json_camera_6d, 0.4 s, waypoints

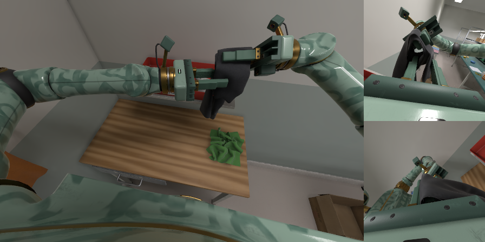R 106 -152 332, -100 6 -3, -4 -14 99, 5. L 101 -111 359, 100 -5 3, 6 81 -59, 30. Base. Head 11 54. Camera 1555, 0 -58 -81
{"right": {"position": [0.106, -0.152, 0.332], "rotation": [-0.056, -0.988, -0.146, -0.042, -0.144, 0.989], "gripper": 0.005}, "left": {"position": [0.101, -0.111, 0.359], "rotation": [0.000, -0.590, -0.808, 0.058, 0.806, -0.589], "gripper": 0.030}, "base": [0.000, 0.000, 0.000], "head": [0.199, 0.949]}

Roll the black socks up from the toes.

{"right": {"position": [0.104, -0.158, 0.324], "rotation": [-0.060, -0.998, -0.020, -0.037, -0.017, 0.999], "gripper": 0.006}, "left": {"position": [0.101, -0.111, 0.359], "rotation": [0.001, -0.589, -0.808, 0.058, 0.807, -0.588], "gripper": 0.030}, "base": [0.000, 0.000, 0.000], "head": [0.199, 0.948]}
